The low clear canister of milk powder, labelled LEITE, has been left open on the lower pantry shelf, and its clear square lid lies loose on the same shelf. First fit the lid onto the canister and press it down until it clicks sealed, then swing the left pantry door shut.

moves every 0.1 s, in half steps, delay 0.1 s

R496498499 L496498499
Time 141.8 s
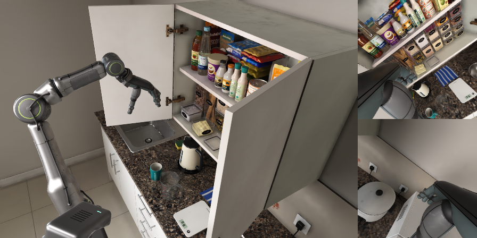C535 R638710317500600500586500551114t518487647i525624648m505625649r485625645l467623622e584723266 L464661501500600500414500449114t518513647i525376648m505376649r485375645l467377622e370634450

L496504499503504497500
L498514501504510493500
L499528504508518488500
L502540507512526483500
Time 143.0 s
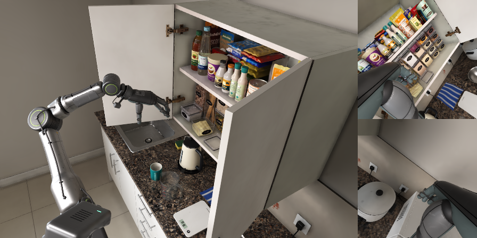C535 R638710317500600500586500551114t518487647i525624648m505625649r485625645l467623622e584723266 L475679506528595514404529494114t518513647i525376648m505375649r485375645l467377622e360673484

L531532507513528491500e562626594
L545538509516532490500e583636598
L558542515517534491500e599624586
R500500500 L564540511519534493500t500499500i500501500m500501500r500501500e611618575
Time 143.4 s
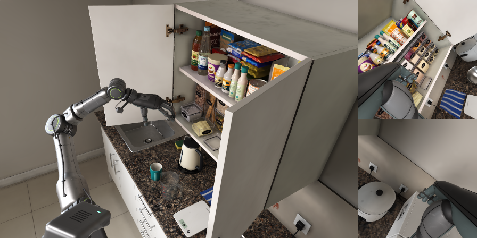C535 R638710317500600500586500551114t518487647i525624648m505625649r485625645l467623622e584723266 L483685508536592517407534515114t518513647i525376648m505375649r485375645l467377622e372693499

L569536506521536494500t500496501i500504501m500504500r500504500l500503502
L573532501525536495500t500495501i500506501m500505500r500505500
L576532498526536497500t500495501m500505500r500505500l500503502
L578532496528534498500t500495501i500501500m500501500l500502501
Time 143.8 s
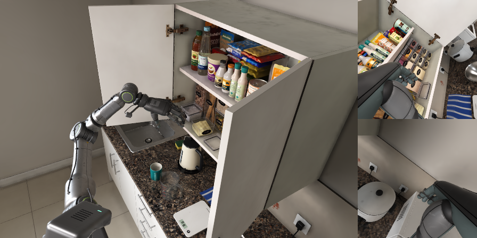C535 R638710317500600500586500551114t518487647i525624648m505625649r485625645l467623622e584723266 L497691510543588520414533540108t518507648i525382650m505381649r485380645l466380624e392710508

L580532497530534498500t499500500m500501500r500501500l501500500
L582530498532534499500t500499500i500501500m500501500r500501500l500501500
L582528498532534499500t500494501i500503501m500503500l500499500
L583528496531532501500t500488502i500506501m500504500
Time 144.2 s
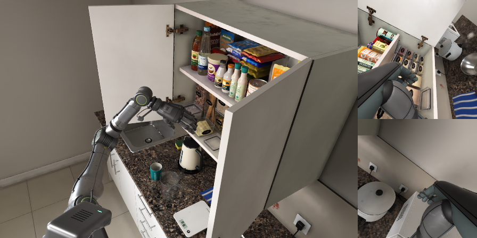C535 R638710317500600500586500551114t518487647i525624648m505625649r485625645l467623622e584723266 L512697510549583526426524562103t518504649i525383650m505382649r485382645l467382625e416721511

L581528493531532501500t500502499i500499499m499500500l500500501
L581526493531530501500i500497499m500499500
L577524494531528501500m500498500l500501500
L569522494527526502500
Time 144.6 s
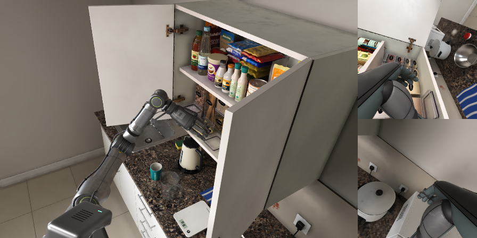C535 R638710317500600500586500551114t518487647i525624648m505625649r485625645l467623622e584723265 L527702509554578532439510579105t518505648i525382649m505383649r485382645l467384626e436727508

L554518493521520500500t500501500
L539512495516516501500
L521506498
L506500500504504499500
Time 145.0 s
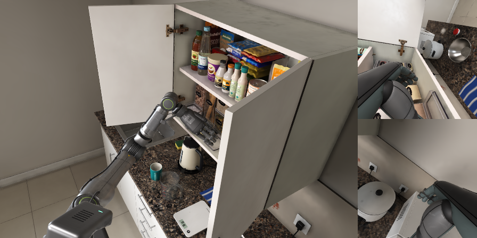C535 R638710317500600500586500551114t518487647i525624648m505625649r485625645l467623622e584723265 L536705509557575534448500586106t518506648i525382649m505382649r485382645l468386627e447729505

L498498499
L496498499
hold
hold
hold
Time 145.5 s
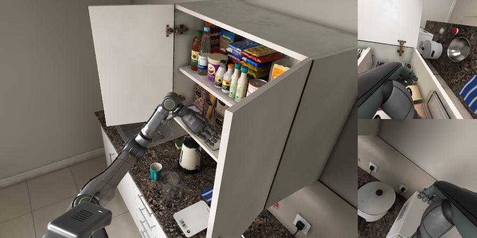C535 R638710317500600500586500551114t518487647i525624648m505625649r485625645l467623622e584723265 L537705509557574534449500586106t518506648i525382649m505382649r485382645l468386627e448729505

L496498499
L494496498
hold
hold
hold
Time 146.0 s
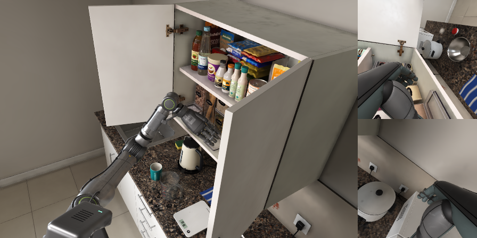C535 R638710317500600500586500551114t518487647i525624648m505625649r485625645l467623622e584723265 L536705509557574534449500586106t518506648i525382649m505382649r485382645l468386627e447729505

L496498499
hold
L501502502
L516514511
L534528521502500501500
L550540528
L559546532
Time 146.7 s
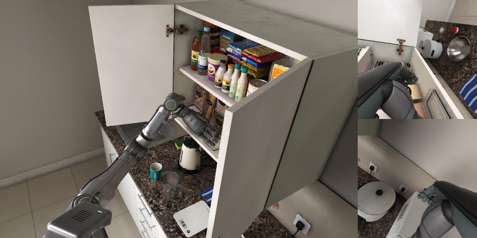C535 R638710317500600500586500551114t518487647i525624648m505625649r485625645l467623622e584723265 L540708511557574534449500586106t518506648i525382649m505382649r485382645l468386627e451731503

L555544531
L546538528
L530528526
L515518525
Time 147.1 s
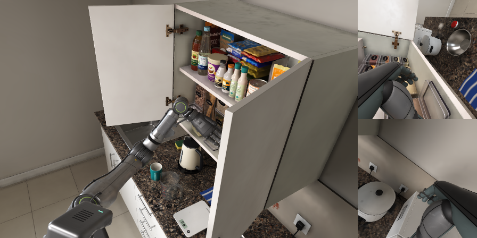C535 R639710317500600500586500551114t518487647i525624648m505625649r485625645l467623622e584723265 L550716517557575534449500586106t518506648i525382649m505382649r485382645l468386627e458733500

L504512522
L497512518
L495516511
L494522505
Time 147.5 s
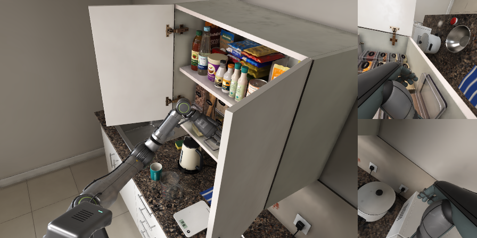C535 R638710317500600500586500551114t518487647i525624648m505625649r485625645l467623622e584723265 L552719521557574535449499586106t518506648i525382649m505382649r485382645l468386627e458734500

L496522501
L496518499
hold
hold
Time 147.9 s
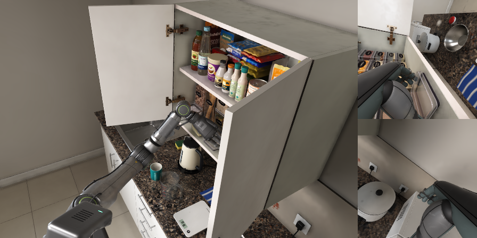C535 R638710317500600500586500551114t518487647i525624648m505625649r485625645l467623622e584723265 L552723521557574535449499586106t518506648i525382649m505382649r485382645l468386627e456737500

hold
Lt500497500i500502500m500503500r500503500l499503501
Lt500494500i500506500m500505500r500505500
Li500504500m500505500r500505500
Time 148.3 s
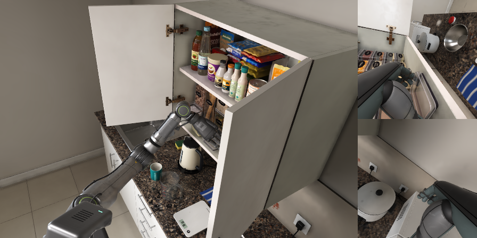C535 R638710317500600500586500551114t518487647i525624648m505625649r485625645l467623622e584723265 L552723521557574535449499586100t518503648i525385649m505385649r485385645l468392629e456737500

Lt500495500i500504500m500505500r500505500
Lt500499500i500505500m500501500r500505500
Lt500497500i500501500
Lt500483501i500506501m500504500r500503500l499497499
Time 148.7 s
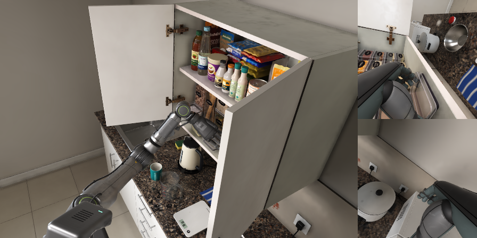C535 R638710317500600500586500551114t518487647i525624648m505625649r485625645l467623622e584723265 L552723521557574535449499586096t518502648i525388649m505387649r485391645l468394630e456737500

Lt501470500i500512501m500507500
L499492498t501469499i500516501m500509500
L499472496t501472499m500511500
L499448496t500474500r500501500l500498499
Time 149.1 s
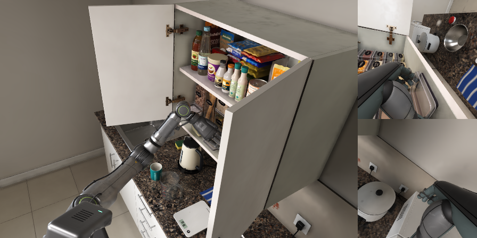C535 R638710317500600500586500551114t518487647i525624648m505625649r485625645l467623622e584723265 L552722521557574535449499586093t518498648i525387649m505387649r485392645l467393630e457736500

L496420499t500476500i499515501m500510500
L489408509500502500500t500477500i499514501
L473420534501506498500i499513501m500509500
L459444559501510498500i500513501l499496499
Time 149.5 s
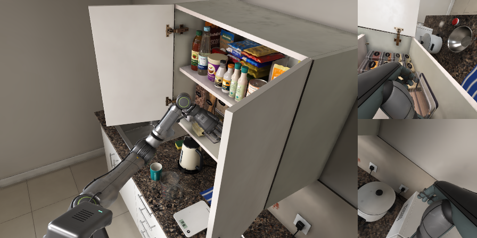C535 R638710317500600500586500551114t518487647i525624648m505625649r485625645l467623622e584723265 L551708523558574534450500587093t518498648i525388649m504387649r485393644l468395630e460724500

L448472583501512498500t501478500
L444488590501510498500
L443500592501508498500
L448502583502506499500t500478500
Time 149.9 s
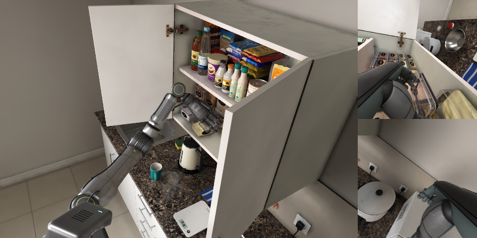C535 R638710317500600500586500551114t518487647i525624648m505625649r485625645l467623622e584723265 L542705538561574529456500590093t518498648i525388649m504387649r485393645l467391629e456713502

L455502566
L468500545
L480500523502500501500
hold
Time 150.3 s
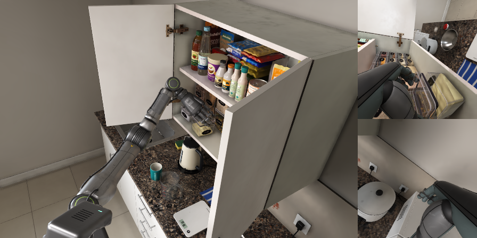C535 R638710317500600500586500551114t518487647i525624648m505625649r485625645l467623622e584723265 L536705548562573528458500591093t518498648i525388649m504387649r485393645l467391629e454706502

hold
hold
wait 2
L495498494
L495496494
